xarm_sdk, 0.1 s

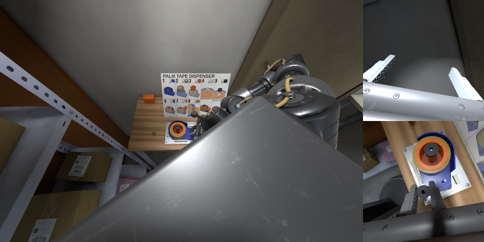R 305 -259 122, 36 35 -87, 69 -73 0, 23. L 425 -267 1018, 45 -89 -2, -72 -35 -60, 110. Base. Head -36 60. Camera 104 -40 749, 41 -29 -87, -59 -81 0
right.set_servo_cartesian([305.1, -258.7, 122.3, -179.9, -30.1, 43.3])
right.set_gripper_position(177)
left.set_servo_cartesian([425.2, -267.4, 1018.1, -91.6, -53.1, -152.0])
left.set_gripper_position(850)
base.move(0.0, 0.0, 0.0)
head.move(-35.9, 59.9)

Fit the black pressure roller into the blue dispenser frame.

right.set_servo_cartesian([305.8, -258.1, 116.2, -179.9, -30.1, 43.3])
right.set_gripper_position(0)
left.set_servo_cartesian([425.6, -267.2, 1018.1, -91.5, -53.1, -152.0])
base.move(0.0, -0.1, 0.0)
